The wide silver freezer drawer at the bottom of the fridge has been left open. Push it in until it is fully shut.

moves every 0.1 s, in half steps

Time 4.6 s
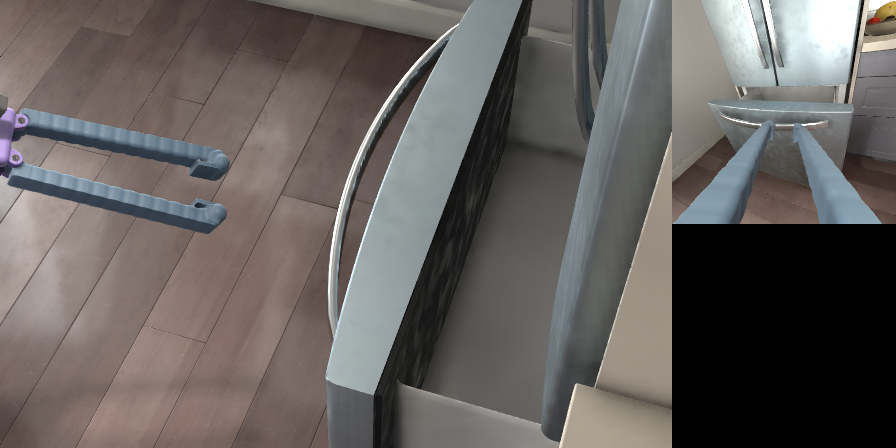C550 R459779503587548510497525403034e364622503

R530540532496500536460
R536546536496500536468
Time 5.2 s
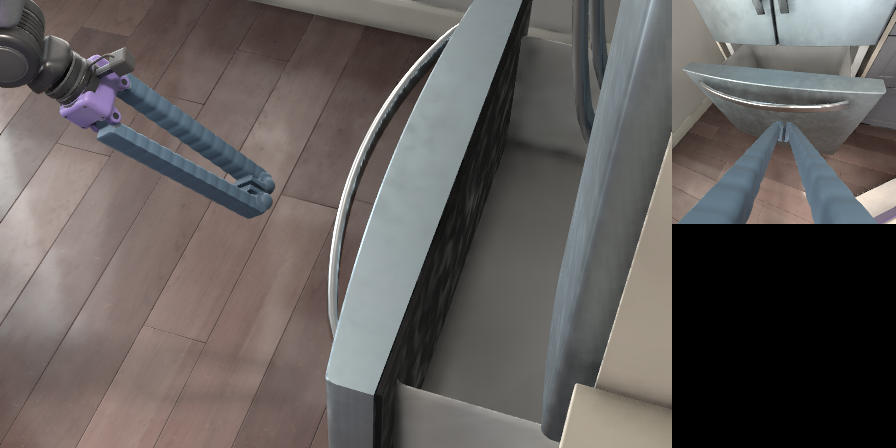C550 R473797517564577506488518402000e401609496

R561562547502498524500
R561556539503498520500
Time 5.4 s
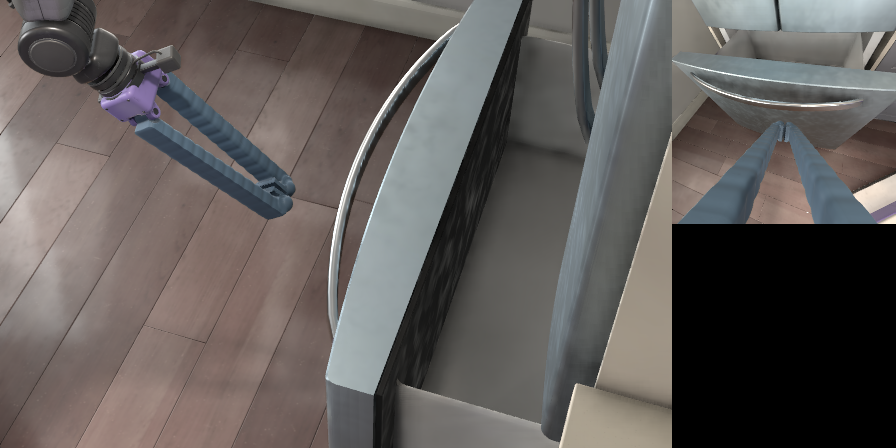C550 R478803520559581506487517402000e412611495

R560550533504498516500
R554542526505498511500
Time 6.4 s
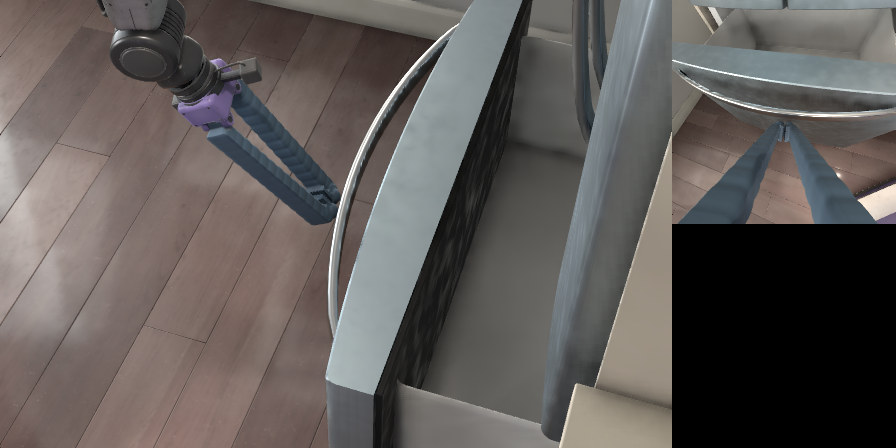C550 R494815527549587509486518403000e432619493

hold
hold
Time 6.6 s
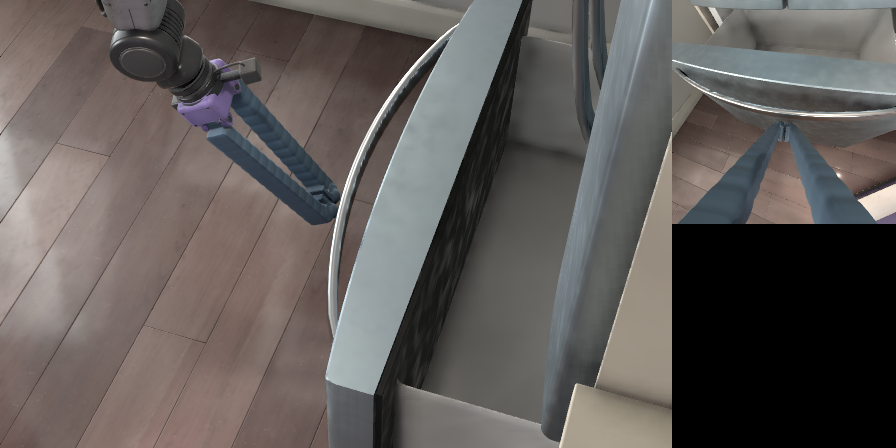C550 R494815527549587509486518403000e432619493

R500494498
hold
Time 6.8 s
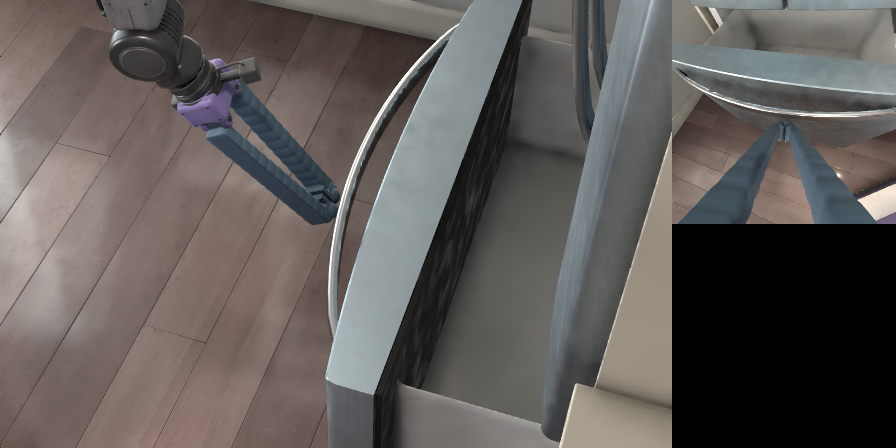C550 R494815527549587509486518403000e432619493

hold
R500498500
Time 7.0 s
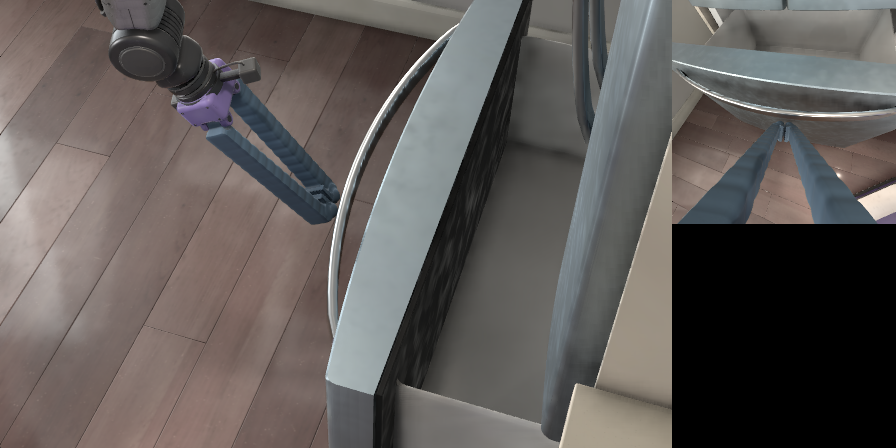C550 R494815527549587509486518403000e432619493

hold
R502498500
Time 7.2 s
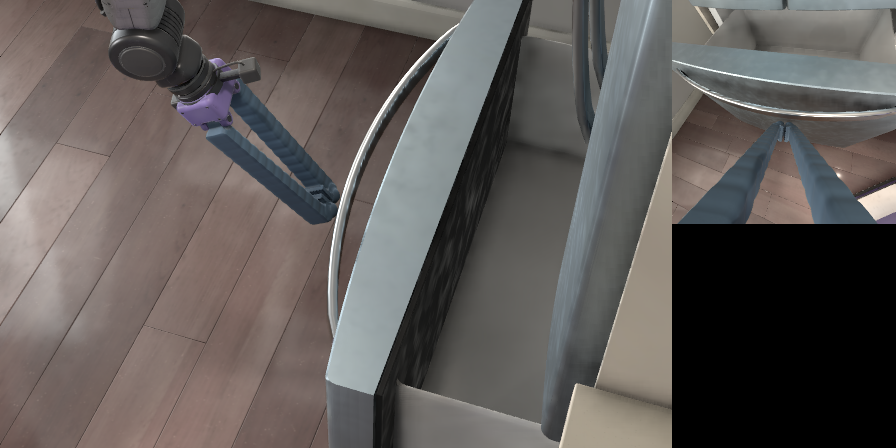C550 R494815527549587509486518403000e432619493

R509498496
R518496491
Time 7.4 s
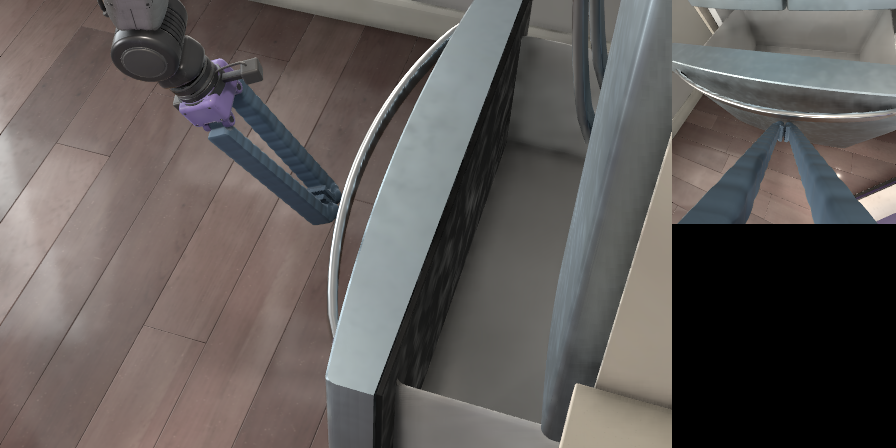C550 R496815527549587509486518403000e433619493

R526496489
R532498488
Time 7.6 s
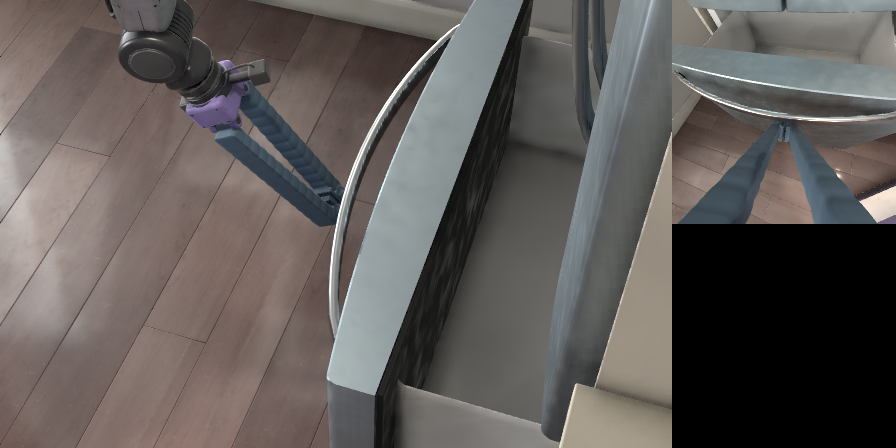C550 R498815526549587509486518403000e435619492

R541498484500502498500
R549498482
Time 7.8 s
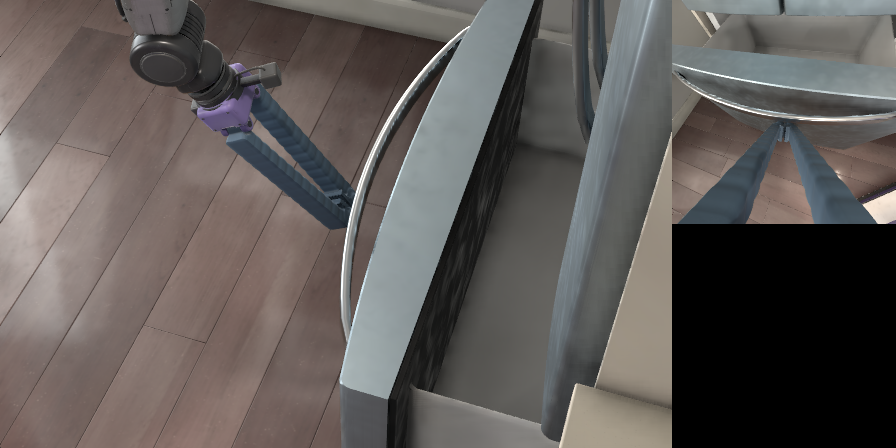C550 R502815525550586509485518403000e438619491

R555498480
R562496476500500498500
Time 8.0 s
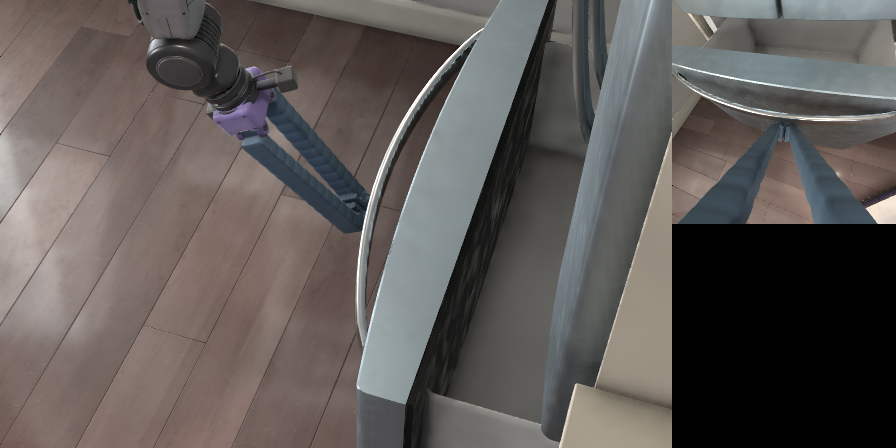C550 R508815523550586509486518403000e442619489

R571496472
R579496470
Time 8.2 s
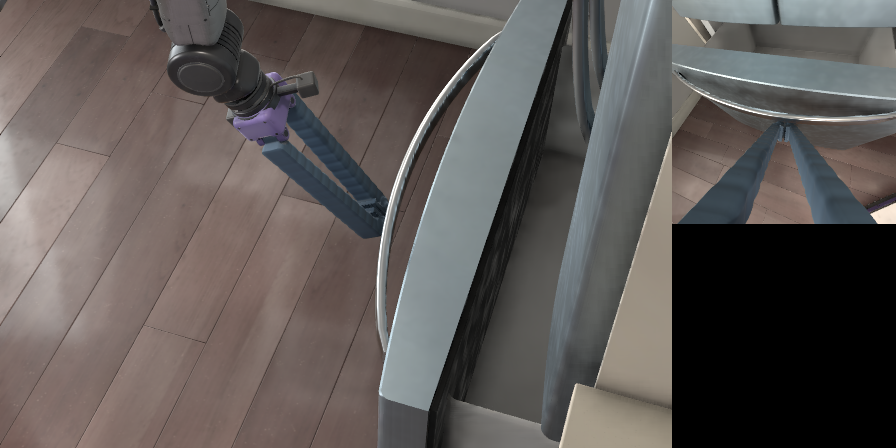C550 R515815520550586509486518403000e447620486

R583496469499502496500
R585496469
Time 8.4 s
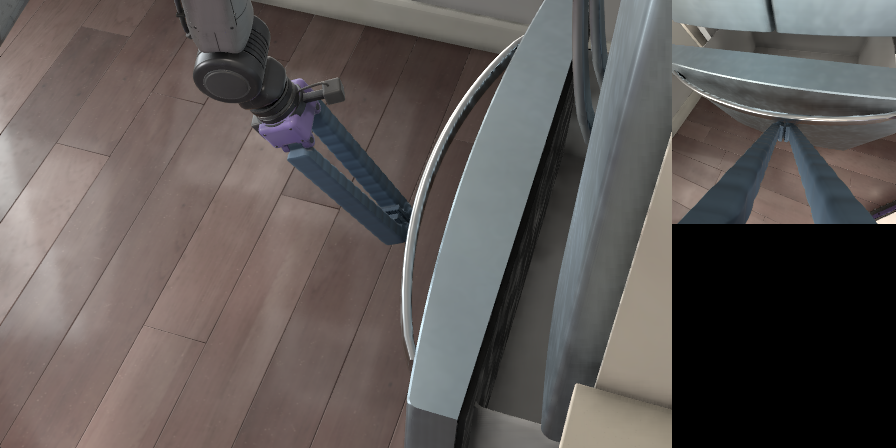C550 R524815517551586508486518403000e453621483

R583496469499502496500
R581496470
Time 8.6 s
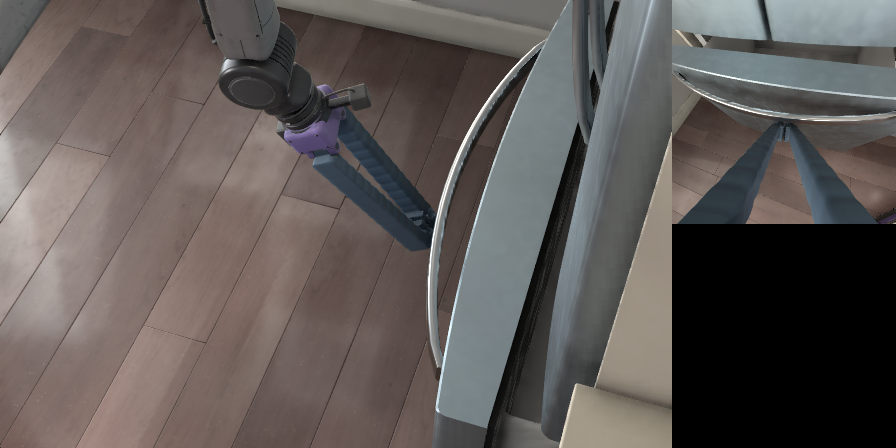C550 R531815514551586508486517403000e459622480

R577496471499502496500
R571496472
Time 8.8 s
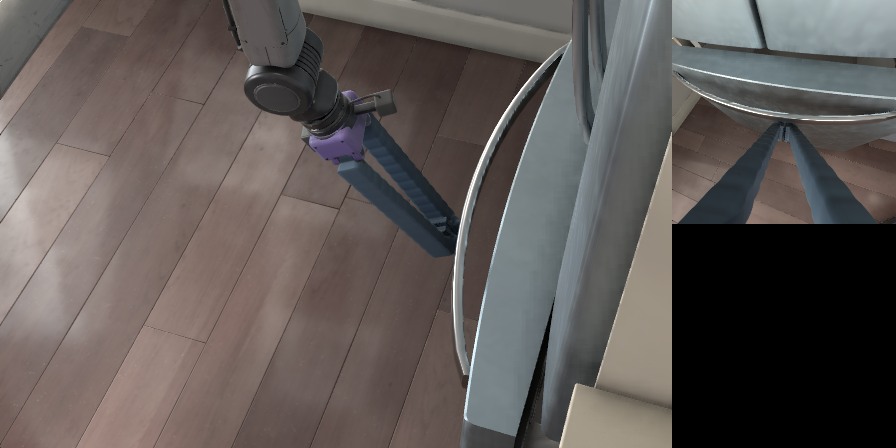C550 R541815511552585507485517403000e464622476

R564496476499500496500
R558496477499500496500
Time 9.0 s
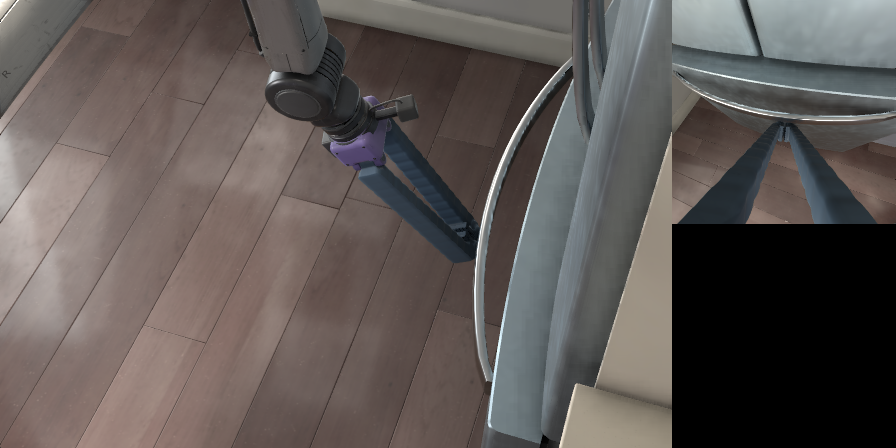C550 R547815508552585507486517402000e468623474

R553496481
R549496482
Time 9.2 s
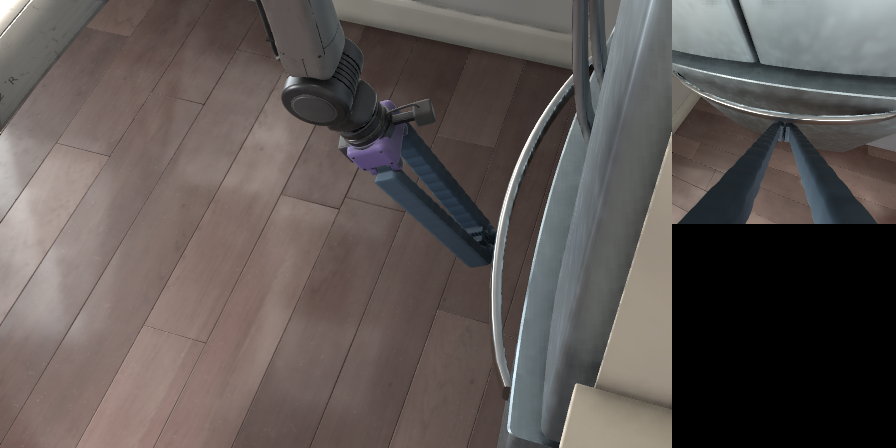C550 R553815506553585507486516402000e471624471

R541496484
R536496487499500496500
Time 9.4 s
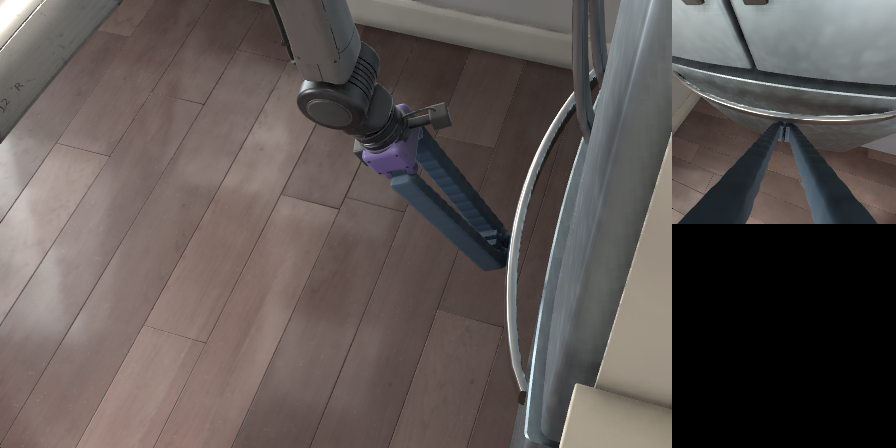C550 R557815504553585507486517402000e474625469

R528496489
R523496492
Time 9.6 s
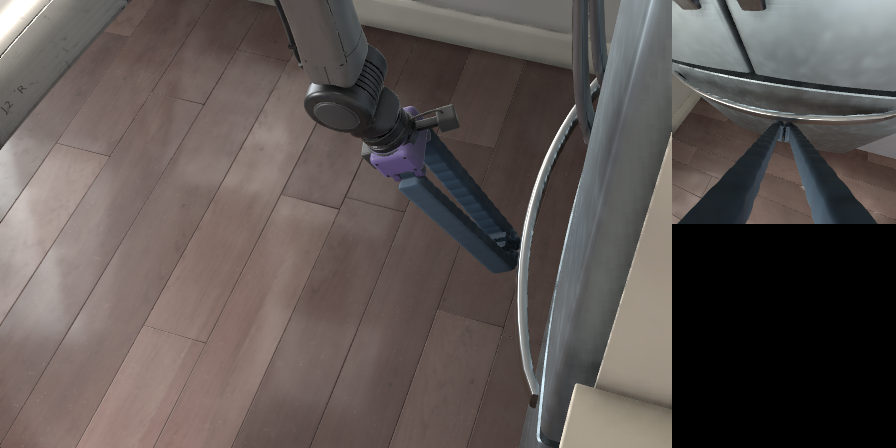C550 R560815504554584506486516402000e475626468

R517498494
R517498494
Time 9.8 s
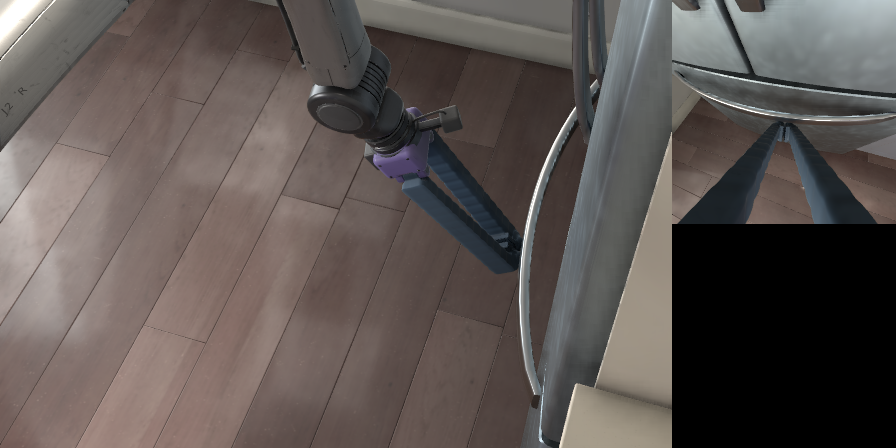C550 R561815503554584506487516402000e476626468

R521498493
R523496492
